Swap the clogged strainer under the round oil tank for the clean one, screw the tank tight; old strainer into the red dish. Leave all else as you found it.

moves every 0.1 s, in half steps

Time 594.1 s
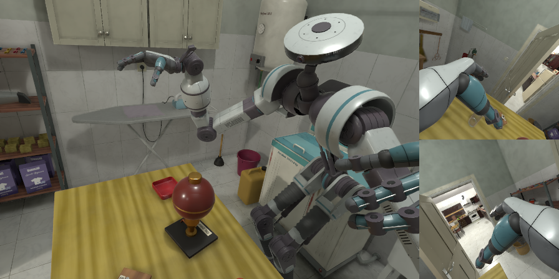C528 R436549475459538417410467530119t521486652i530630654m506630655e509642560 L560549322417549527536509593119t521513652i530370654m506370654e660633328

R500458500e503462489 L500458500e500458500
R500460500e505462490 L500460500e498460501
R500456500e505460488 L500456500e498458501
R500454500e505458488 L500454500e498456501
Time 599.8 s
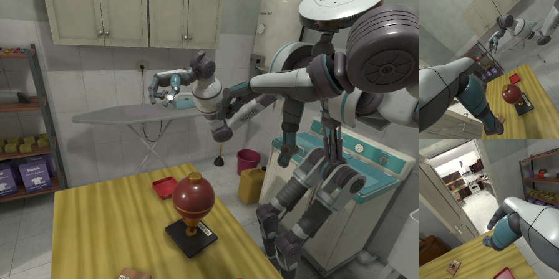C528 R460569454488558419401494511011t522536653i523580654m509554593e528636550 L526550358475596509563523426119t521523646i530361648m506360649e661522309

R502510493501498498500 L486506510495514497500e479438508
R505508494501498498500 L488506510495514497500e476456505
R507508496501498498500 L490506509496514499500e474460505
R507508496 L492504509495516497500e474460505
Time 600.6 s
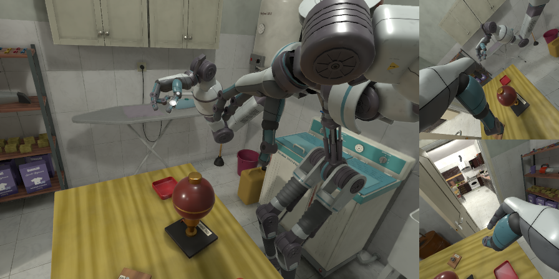C528 R464574451492560420400498509013t522535654i523581655m509554593e530638549 L521553364482598506541514410119t521523646i530361648m506360649e647501312

R516528485502496493500 L469518530489546491500
R518534484504496493500 L464520535489554491500
R524538481504494493500 L460522541488562489500e361440532
R526544476505494490500 L456528544488570489500e348446542
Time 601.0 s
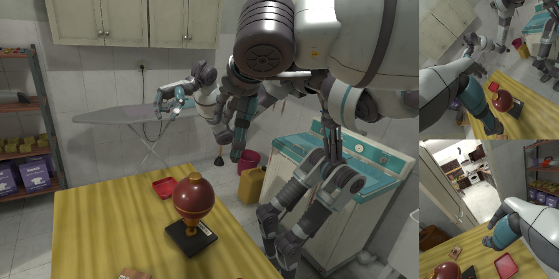C528 R467580448497562421400503506013t522535654i523581655m509554593e532640549 L515557369489599504511505401119t521523646i530361648m506360649e623489316

R526546474505494488500 L455530546490576488500e340460551
R528550473505494488500 L456532544493582490500e343478554
R530548473505492488500 L458530541493584492500
R531548472505492488500 L463528538494584495500e367518545
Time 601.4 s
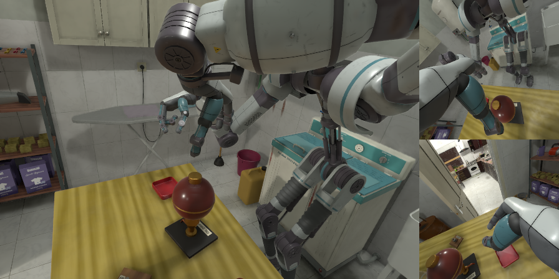C528 R474591442506565424401511502013t522535654i523581655m509554593e536643547 L505564380499600501449500414119t521523646i530361648m506360649e591483327

R531550472505492488500 L469530536497584497500e383562521
R531550472505494488500 L473532531498584499500e399582511
R530550473505494488500 L475532522498582501500e413558523
R528546473505494488500 L480528518498578501500
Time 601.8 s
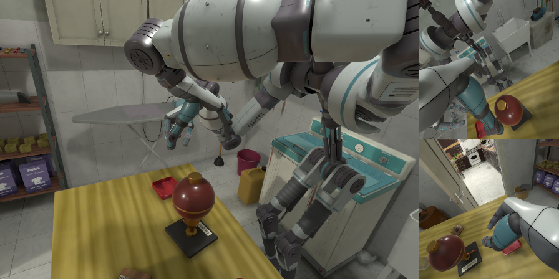C528 R481602436515566427402519497013t522535654i523581655m509554593e540645545 L499570386500600501409500458119t521523646i530361648m506360649e570496332

R529544477505494488500 L486522517498572501500
R525536480504494491500 L491518513498564501500
R522534481504494493500 L493516506498554501500
R516528483503496495500 L496514501498544501500e480512510
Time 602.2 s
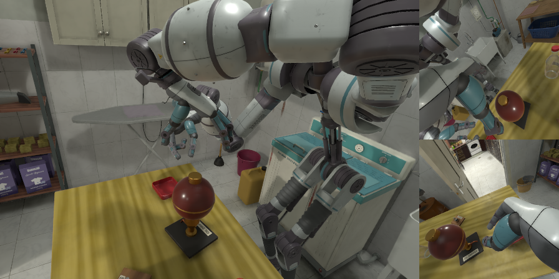C528 R486609433522567429404526494013t522535654i523581655m509554593e543647543 L497574389501600501400501499119t521523646i530361648m506360649e560497338

R513524486503498495500 L498512501500534500500e487522499
R508514491 L498508501500522500500e493516498
R505506496
hold
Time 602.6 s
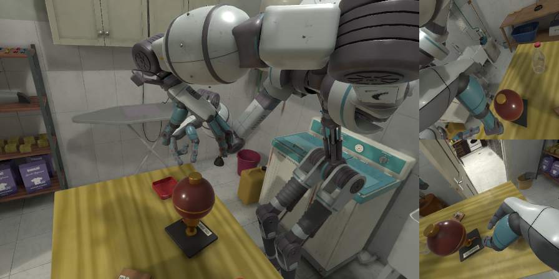C528 R488614430525568431404529493013t522535654i523581655m509554593e545648542 L497577389501600500402501521119t521523646i530361648m506360649e558500338

hold
R502502499 L502502499
R507516490499504498500 L501516498
R517532479499508498500 L503534495
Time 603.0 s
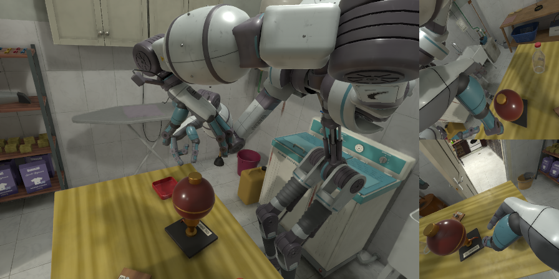C528 R488614430525568431404529494013t522535654i523581655m509554593e546649542 L497577389501600500402501521119t521523646i530361648m506360649e558501338

R525548466500512500500 L503548495501500502500
R530556458500516500500 L504556493
R536566452500520500500e566530477 L504568493
R539572449500522500500e573530473 L504574493
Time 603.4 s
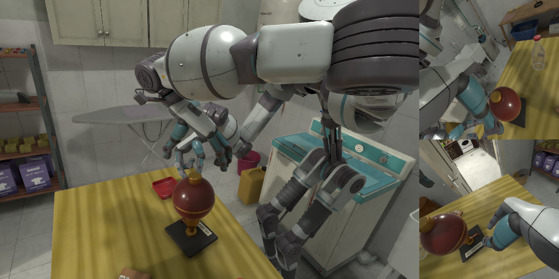C528 R494626421518567428405530504013t522535654i523581655m509554593e557654538 L497589388500600500402500521119t521523646i530361648m506360649e557506336

R536574446500522500500e567526474 L503574495
R533572442498518501500e535512490 L501568498
R526562445500512500500e515504494 L501558498
R517552449500508500500e492498494 L500548500
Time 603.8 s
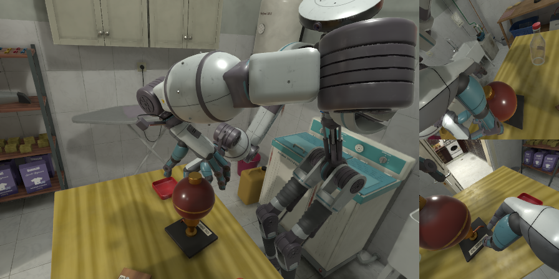C528 R501641410508567427406529516013t522535654i523581655m509554593e565657535 L498603387500600500402500521119t521523646i530361648m506360649e555512336

R509536458e477492498 L500538500
R503526468e477494500 L500530500
R501510483 L498512501
R502504493
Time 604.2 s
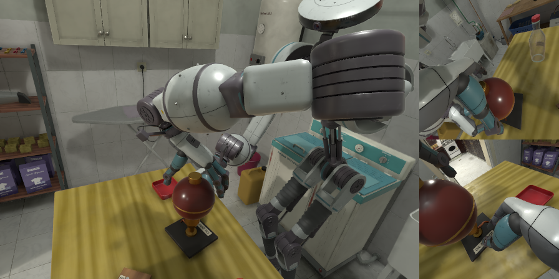C528 R502646403507567426406529518013t522535654i523581655m509554593e562656534 L498609387500600500402500521119t521523646i530361648m506360649e554515336

hold
hold
R500502500
R498512501
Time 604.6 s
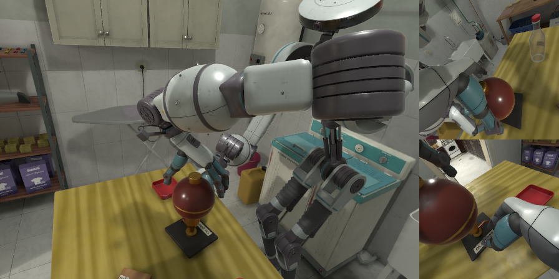C528 R502646403507567426406529518013t522535654i523581655m509554593e562656533 L498609387500600500402500521119t521523646i530361648m506360649e554515336

R498522501
R498528501
R500526500
R500516500
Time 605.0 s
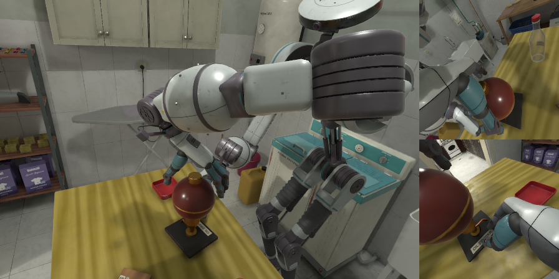C528 R502651403507567426406529518013t522535654i523581655m509554593e564657535 L498609387500600500402500521119t521523646i530361648m506360649e554515336

hold
hold
R500504500 L499508498t500500501i500502501m500502501
R500508500 L499514498t500496503i500505503m500506503
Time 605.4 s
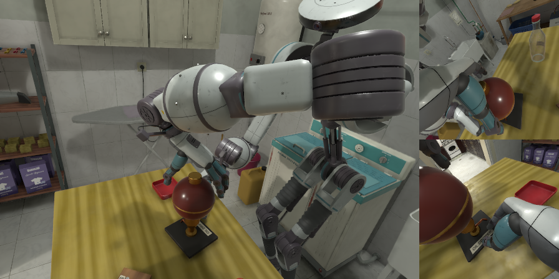C528 R502652403507567426406529518012t522535654i523580654m509554593e564657535 L498609387500600500402500521119t521523646i530361648m506361649e554515336

R500512500 L499518498i500505503
R500514500i499502501 L498516499t500495503i500505503m500505503
R502518499i499503501 L498512499t500496503i500505503m500504503
R502520499i498504502 L498508499t500496502i500505503m500505502
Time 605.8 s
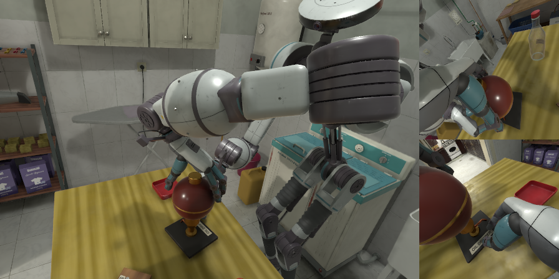C528 R501652403506567426406528518011t522535654i524578654m509554593e565657536 L498613387500600500402500521119t521519649i530366652m506367653e553517336

R504524499i498506502 Lt500494502i500506502m500505501
R504526499i497507502 Lt500493502i500505501m500506500
R505528496i497509501 Li500498499m500505500
Ri496510502 Lt500498501m500501500
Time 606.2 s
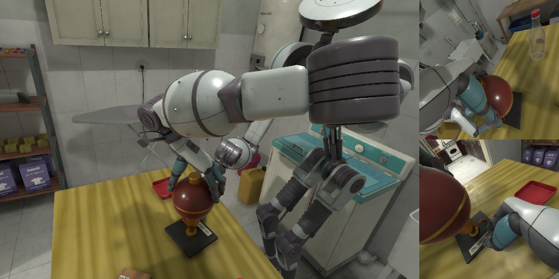C528 R501652403505566425405527518010t522535654i525576654m509554593e566657536 L498613387500600500402500521119t521512652i530372654m506373654e553517336

Ri496512502 Lt500496501i500508502m500503501
Ri495513502 Lt501480503i500520504m500508501
Ri495514502 Lt501465504i500529505m500514501
Lt501460503i499529504m500516501
Ri494515502 Lt501457504i499532502m500519500
